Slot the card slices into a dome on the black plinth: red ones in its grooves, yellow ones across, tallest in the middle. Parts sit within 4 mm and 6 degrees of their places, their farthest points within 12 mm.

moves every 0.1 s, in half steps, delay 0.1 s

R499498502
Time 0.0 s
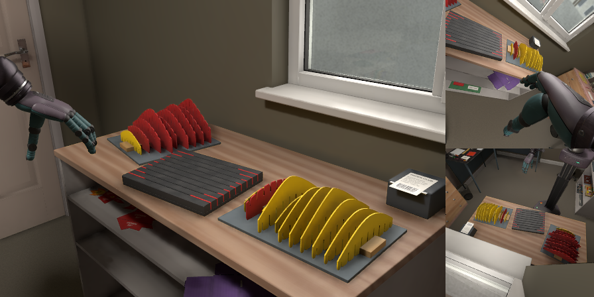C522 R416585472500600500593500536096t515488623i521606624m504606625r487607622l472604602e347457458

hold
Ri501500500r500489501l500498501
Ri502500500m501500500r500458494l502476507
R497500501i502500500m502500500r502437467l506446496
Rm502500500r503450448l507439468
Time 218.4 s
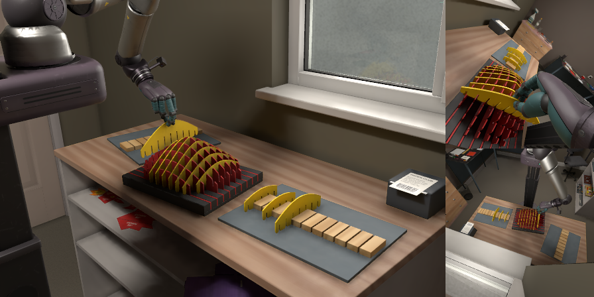C522 R457611590513599491571484432000t514540624i524553626m506554625r490542556l478541551e457504555

R500550497
R499546496
R499540496
R499532496
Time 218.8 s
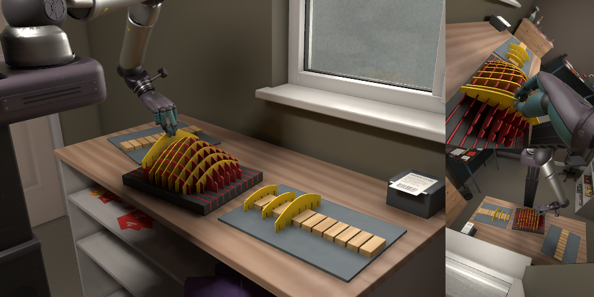C522 R457620590513599491571484431000t515540624i524553626m506554625r490542556l478541551e456510556

R500522497t503513496i498491497m500493497r500501500
hold
hold
hold
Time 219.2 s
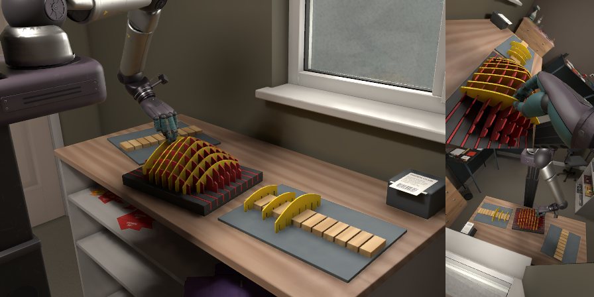C522 R457624590513599491571484432000t515540624i524552626m506554625r490543556l478541551e455514557

hold
R499498496t501507497i499496498m500497498
R499496496t500501500i500501500m499500500
R500494497t500498500i500502500m500502500
R500490497t500496500i500504500m500504500
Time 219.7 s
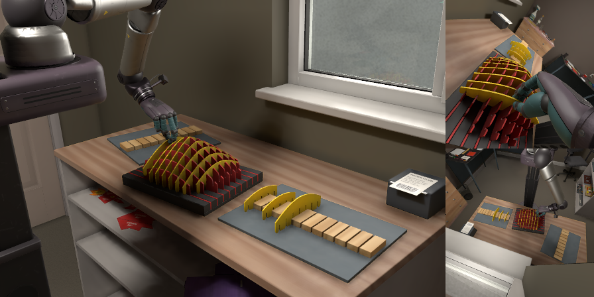C522 R457624590513599491571484432001t515538625i524553626m506555625r490543556l478541551e455514557

R500480497t500496500i500504500m500504500
R499472499
R494472503500496503500t500499500i500504500r500499502l500500503
R488478508498490504500r500498506l500499503
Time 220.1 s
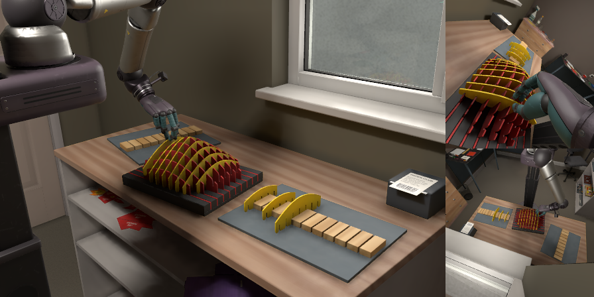C522 R457621590513599491571484432008t515534625i524557626m506559625r490543556l478541551e456512556

R486494511498488504500i500501500r500499504l501498506
R487508510497488503500l500499504
R491522505r500500502l500500503
R497530500l500500502
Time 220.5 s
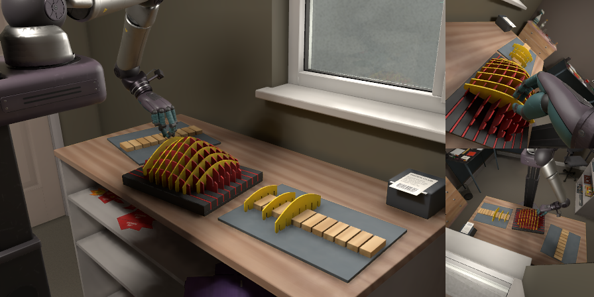C522 R455620592512599491576485436009t515535624i524559626m506559625r490541561l478540557e455510557

R500530497r500500502
R500530497r500500502l501500501
R499520496i500500499r500500502l501500501
Rr500500502
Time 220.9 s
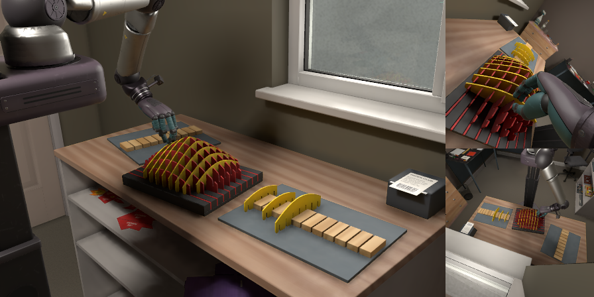C522 R454625592512599490576485437009t515535624i524560626m506558625r490541564l478540558e453514558

hold
Ri499499500m500502501r500499501
Rr500499501
Ri499498500
R500496497m501503502
R502482496
R510460490
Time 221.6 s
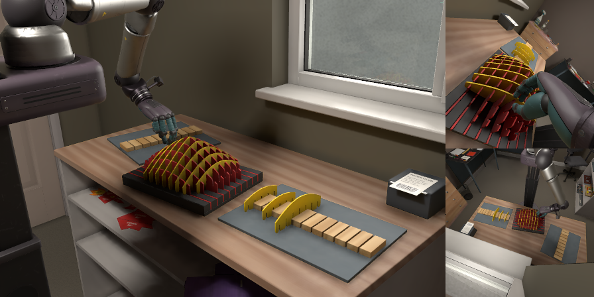C522 R454626592512599490576485437009t515535624i523560626m506558625r490540566l479540559e453515558

R523430481
R543418462499502499500i501500500m499499499l500499501
R568424444499504499500i501501500
R587446429497504497500
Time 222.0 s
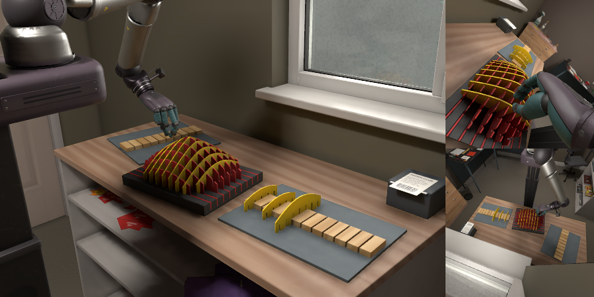C522 R458617589512599491576485437009t515535624i523558625m507560626r490540566l479539559e457507555

R600468419497504497500
R603488414496504496500
R604502412497504497500
R603512414497506497500
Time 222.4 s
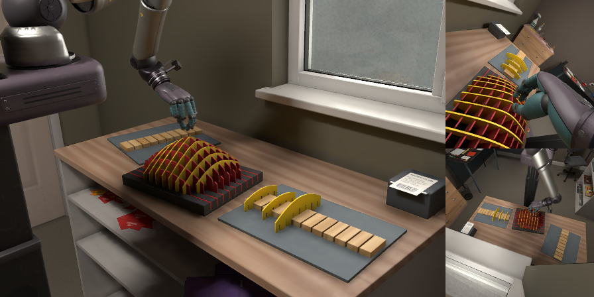C522 R473610577513599489574483436009t515535624i524559625m506559625r490540566l479539560e467497546

R604518415497506497500
R603524416496504496500
R604528415496504496500
R601534415496504496500
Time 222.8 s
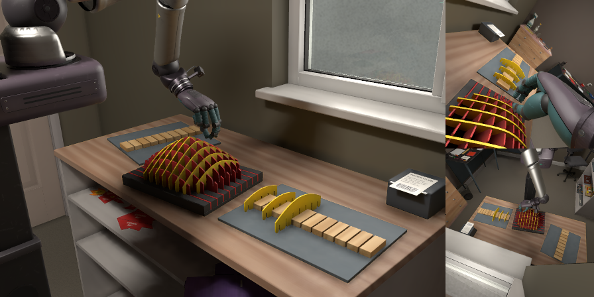C522 R491613563514598487572480434009t515535624i524559625m506559625r490540566l479539560e476496537

R600538416497504497500
R597548419497504497500
R594556422497504497500e538546459
R585568430497504497500
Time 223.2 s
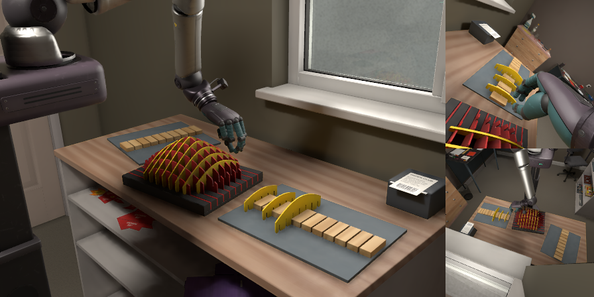C522 R508619549516597484570478433009t515535624i524559625m506559625r490540566l479539560e483499530

R571580441
R551578458500502497500
R528566474
R512544489
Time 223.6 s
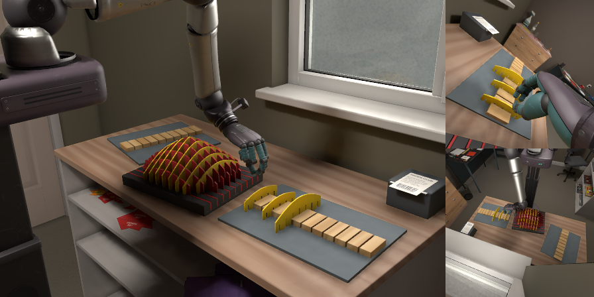C522 R521632539517597482569476431009t515535624i524559625m506559625r490540566l479539560e487510525

hold
hold
hold
hold
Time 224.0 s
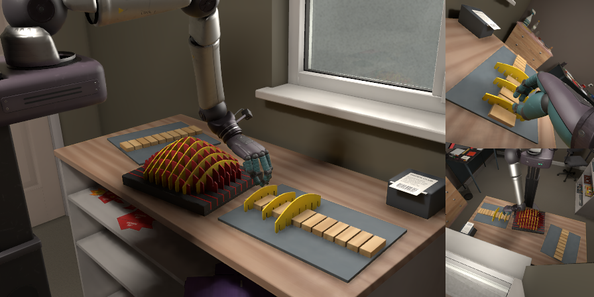C522 R523637538517597483568476431009t515535624i524559625m506559625r490540566l479539560e487515526

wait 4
R499512499
R497524497
R497534497
R497534497t500505500i500495500m500495500
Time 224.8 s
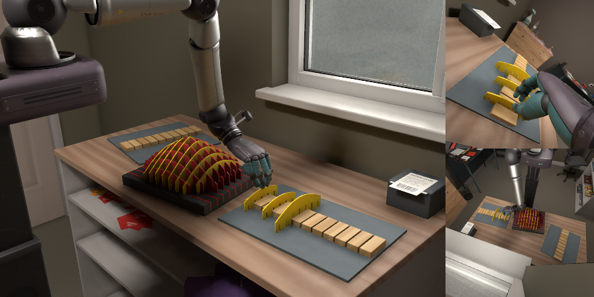C522 R523640538517597483568476431009t515535624i524559625m506559625r490540566l479539560e487517526

R499526499
Rt500505500i500495500m500495500
Rt500505500i500495500m500495500
Rt500503499i499498499m500499499
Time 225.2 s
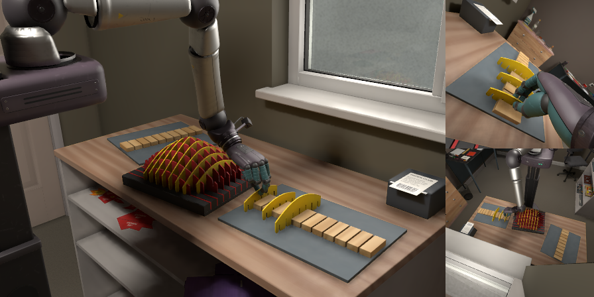C522 R522644538517597483568476431001t515539625i524555626m506555626r490540566l479539560e487521527

Rt501509497i498496498m500497498r500500498l500501498
Rt502514494i498494497m500495496r500500497l501500497
Rt502514494r500500497l501501497
Rt502514495i499492497m499492497r500500497l501501497
